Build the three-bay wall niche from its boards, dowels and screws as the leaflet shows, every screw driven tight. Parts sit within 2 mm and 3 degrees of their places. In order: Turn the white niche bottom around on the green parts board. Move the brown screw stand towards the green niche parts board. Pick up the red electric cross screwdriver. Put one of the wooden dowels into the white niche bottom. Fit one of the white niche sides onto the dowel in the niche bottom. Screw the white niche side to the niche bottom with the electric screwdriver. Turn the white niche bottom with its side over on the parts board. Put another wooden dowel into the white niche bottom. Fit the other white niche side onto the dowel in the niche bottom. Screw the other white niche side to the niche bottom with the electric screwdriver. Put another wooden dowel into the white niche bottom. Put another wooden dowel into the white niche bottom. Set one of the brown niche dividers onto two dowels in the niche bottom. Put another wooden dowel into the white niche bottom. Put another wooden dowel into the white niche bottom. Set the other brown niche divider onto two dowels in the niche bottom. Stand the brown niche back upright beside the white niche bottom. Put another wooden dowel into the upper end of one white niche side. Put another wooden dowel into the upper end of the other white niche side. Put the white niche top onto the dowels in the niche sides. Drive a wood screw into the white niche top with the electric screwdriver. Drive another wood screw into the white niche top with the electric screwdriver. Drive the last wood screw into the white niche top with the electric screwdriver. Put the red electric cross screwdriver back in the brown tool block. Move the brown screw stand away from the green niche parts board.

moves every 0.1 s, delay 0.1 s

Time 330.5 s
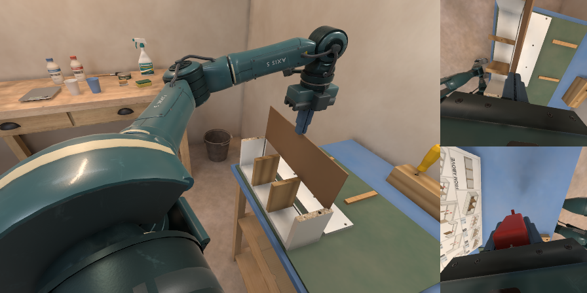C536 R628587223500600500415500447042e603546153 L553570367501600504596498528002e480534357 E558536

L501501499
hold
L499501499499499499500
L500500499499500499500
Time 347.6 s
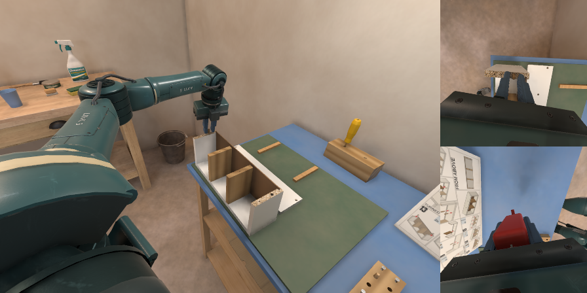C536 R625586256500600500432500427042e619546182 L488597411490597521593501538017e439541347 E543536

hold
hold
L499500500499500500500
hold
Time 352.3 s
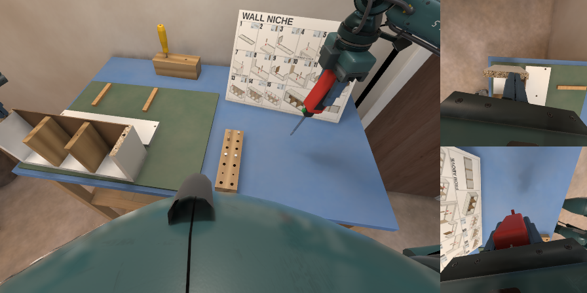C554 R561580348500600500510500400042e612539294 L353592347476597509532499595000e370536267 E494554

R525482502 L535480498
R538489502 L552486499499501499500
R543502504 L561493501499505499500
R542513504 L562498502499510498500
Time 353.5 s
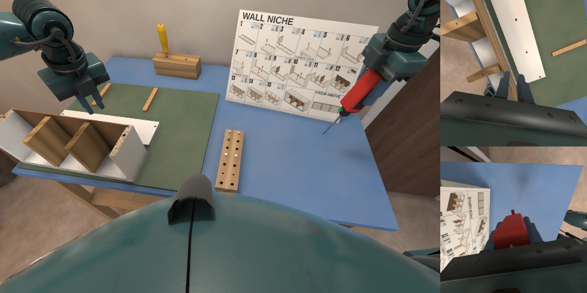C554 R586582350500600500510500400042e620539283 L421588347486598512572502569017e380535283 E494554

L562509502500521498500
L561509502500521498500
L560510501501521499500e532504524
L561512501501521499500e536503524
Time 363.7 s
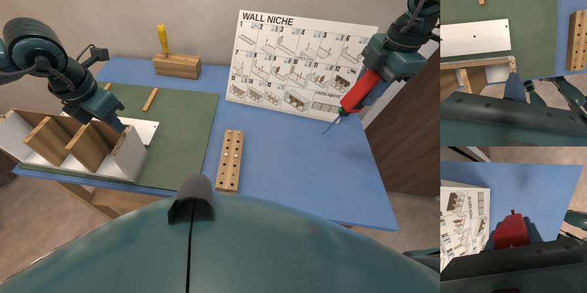C554 R586582350500600500510500400042e620539283 L438589331510598517588500452000e374536274 E494554

L500517500
L500525499500500500500
L500532499
L500536499
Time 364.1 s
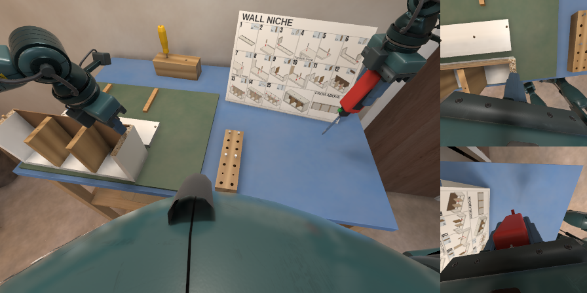C554 R586582350499600500510500400042e620539284 L438591331510598520588501452000e373538274 E494554

L500536499
L499502503500500500510
L499502503500500500505
hold
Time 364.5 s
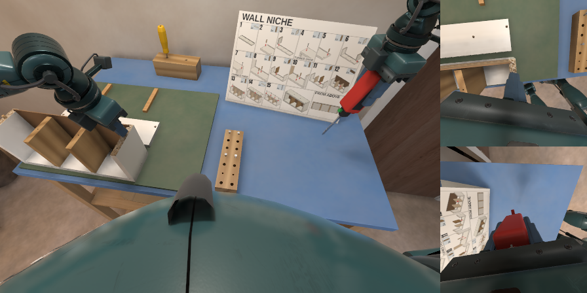C554 R586582350500600500510500400042e620539284 L438592331510597520588501452000e373538273 E494554

hold
hold
L498493502497495500540
L494483508495489500540
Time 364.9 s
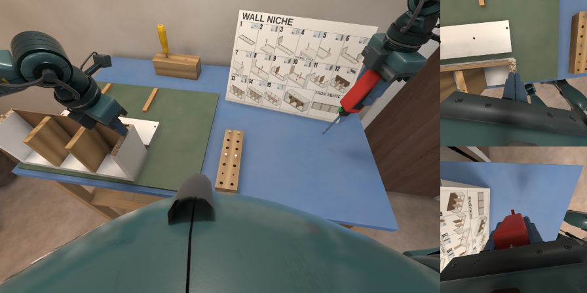C554 R586582350500600500510500400042e620539284 L438592331510597520588501453000e374538274 E494554

L487481526496481500540
L478487544496474499540
L473494553497471499540
L471499553497470499540
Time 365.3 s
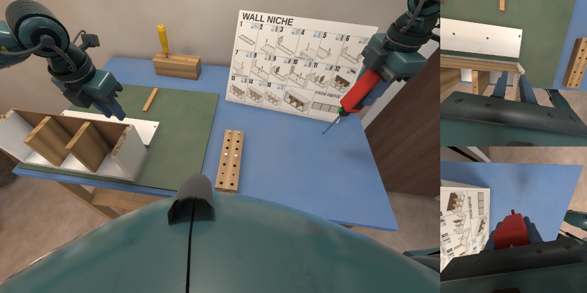C554 R586582350500600500510500400042e620539284 L431586345506599515598497483034e379536281 E494554

L469503549497469499540
L468506546497467499540
L469510538498467499540
L471513530498467499540
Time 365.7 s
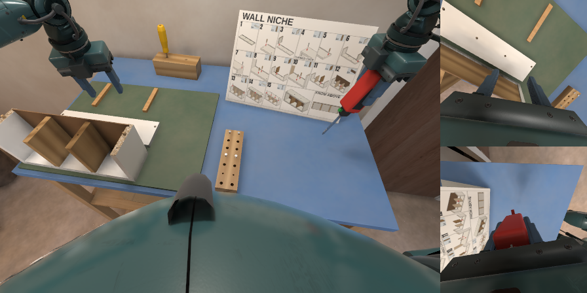C554 R586582350500600500510500400042e620539283 L418587366502599511595495529070e389536291 E494554

L472516520498467499535
L475520511497467499500
L477524502497467499500
L479527495497467499500
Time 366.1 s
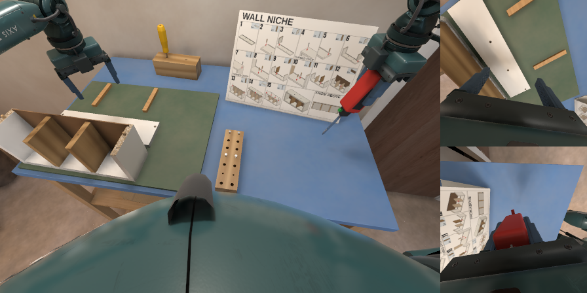C554 R586582350500600500510500400042e620539283 L408594373500600507574496567101e394538295 E494554

L482532486497467499500
L486537481497469499500e489513490
L491538483497475499500
L496533488498481499500
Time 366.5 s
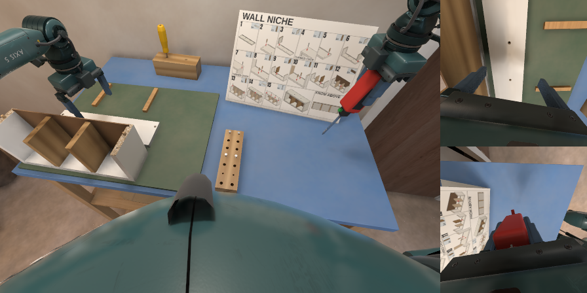C554 R586582350499600500510500400042e620539283 L400607368499600501534499594109e392544293 E494554

R500500500 L499520494499490500500
L499507498500497500500
hold
hold
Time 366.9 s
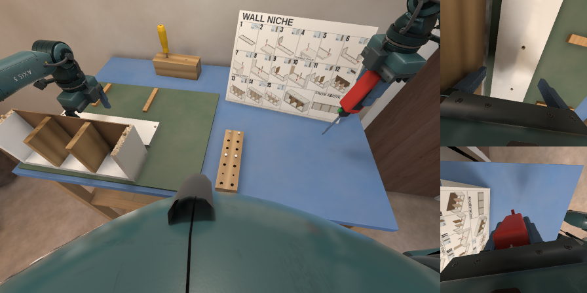C554 R586582350500600500510500400042e620539283 L399617365500600499517500599109e391548292 E494554

L501509500
L501517500501500500500
L501520500
L500518501
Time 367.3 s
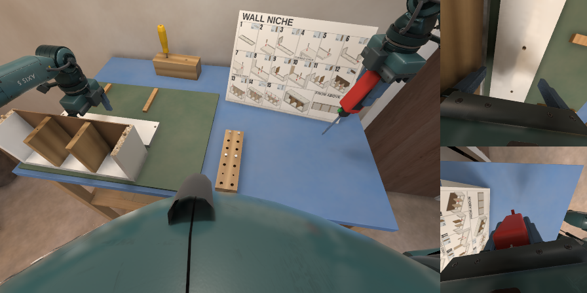C554 R586582350500600500510500400042e620539283 L399621365500600500517500599109e392550292 E494554

L500516500
L500512500
L500507500
hold
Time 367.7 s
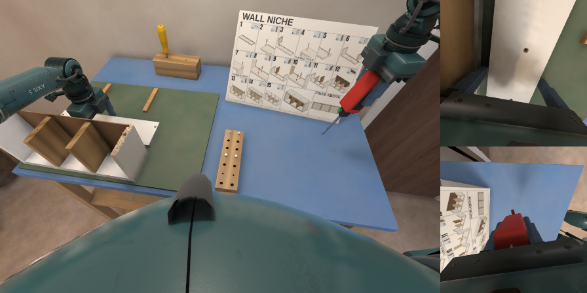C554 R586582350500600500510500400042e620539283 L399628365500600500517500599109e394553292 E494554

hold
hold
L500499500500500500460
L500500500500500500460
L500500500500500500460
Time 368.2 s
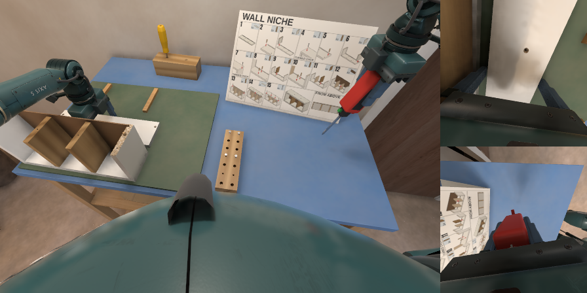C554 R586582350500600500510500400042e620539283 L399628365500600500517500599102e394553293 E494554

L500500500500500500460
L500500500500500500490
L500500499500500500490
L500500499500500500490
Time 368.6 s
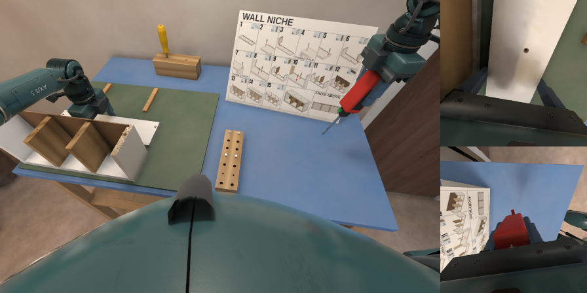C554 R586582350500600500510500400042e620539283 L399628365500600500517500599100e394553293 E494554

L500500500
L500496501
L500490502
L501482504
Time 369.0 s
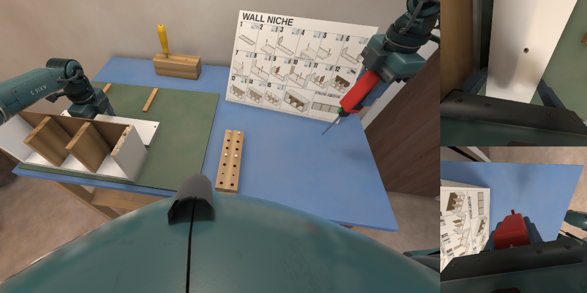C554 R586582350500600500510500400042e620539283 L400627365500600500517500599100e394553292 E494554

L501476506
L501471506
L501466505
L501462503
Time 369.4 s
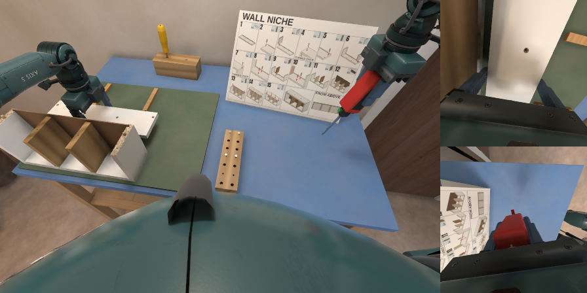C554 R586582350500600500510500400042e620539283 L400617367500600500517500599100e394549293 E494554

L501460502
L500458501
L500459500
L500460500
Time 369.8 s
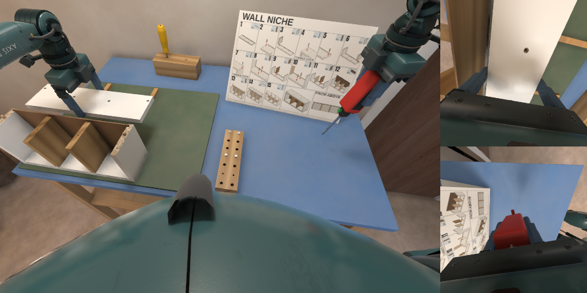C554 R586582350500600500510500400042e620539283 L400600368500600500517500599100e392542293 E494554

L500463500
L500473500
L500487500
hold
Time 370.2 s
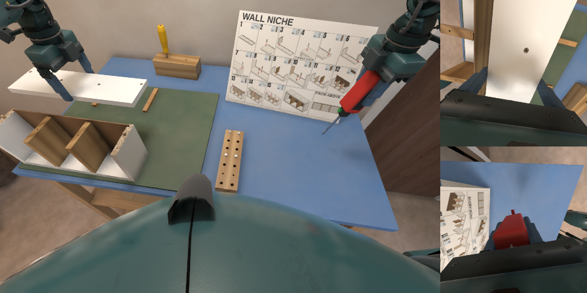C554 R586582350500600500510500400042e620539283 L400587368500600500517500599100e392535293 E494554

hold
R500498500 L500498500
R500494499e500495500 L500494500e499494499
R500486499e500487500 L500486500e499486499
R500478499e500480500 L500478499e499479499
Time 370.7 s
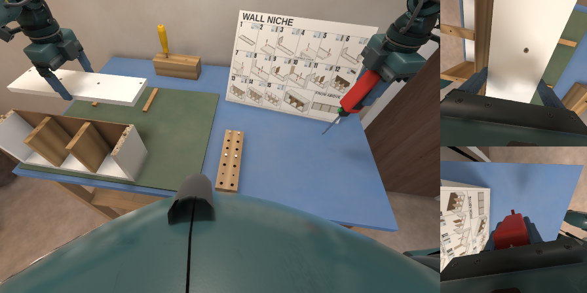C554 R586582350500600500510500400042e620539283 L400586368500600500517500599100e392534293 E494554

R500474500e500478500 L500473499e499476500
R500473500e500477501 L500472500e500476500
R500479500e500482501 L500479500e499481500
R500483500e500484500 L500484500e500484500
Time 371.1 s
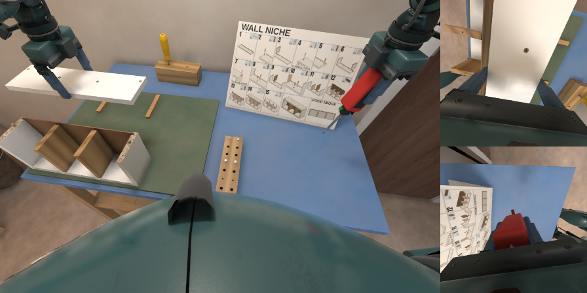C554 R586580350500600500510500400042e620538284 L400585368500600500517500599100e392533293 E494554

R500484500e500483500 L500484499e499484500
R500486500e500483499 L500486500e499484499
Re500490499 Le499491499
hold
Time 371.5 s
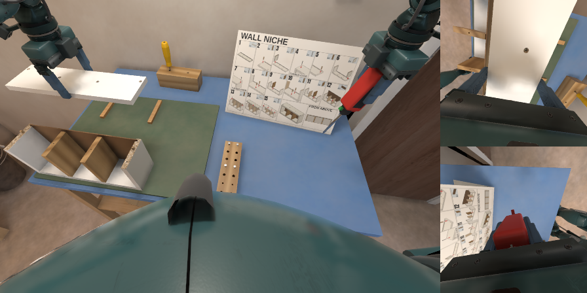C554 R586582350500600500510500400042e620539284 L400586368500600500517500599100e392534293 E494554

hold
hold
hold
hold
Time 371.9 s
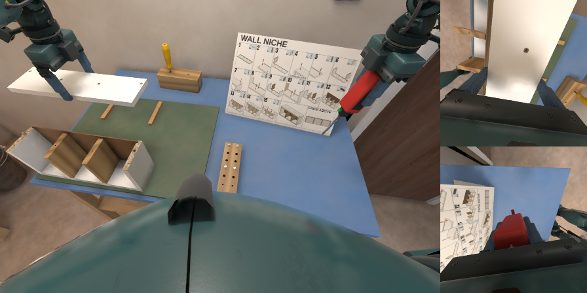C554 R586582350500600500510500400042e620539283 L400587368500600500517500599100e392535293 E494554

B500502500
B500505499
B500507498
B500510497
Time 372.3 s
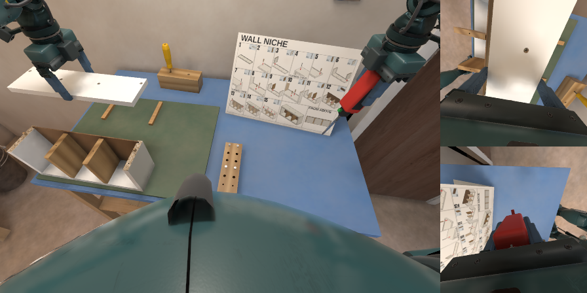C554 R586582350499600500510500400042e620539283 L400587368500600500517500599100e391535293 E494554

B500513496
B500516495
B499518495
B499520494
